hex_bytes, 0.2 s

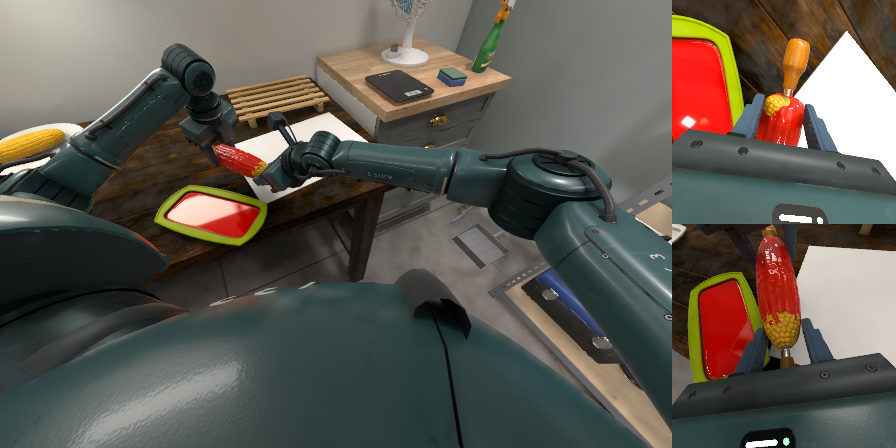R -167 359 415, -70 57 43, 50 -6 87, 45. L -288 354 485, -18 96 21, 50 -10 86, 49. Camera 441, 0 80 59, 100 0 0

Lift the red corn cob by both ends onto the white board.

7C09AF7D071F80483AAF47A1A368347867D58BEA3A
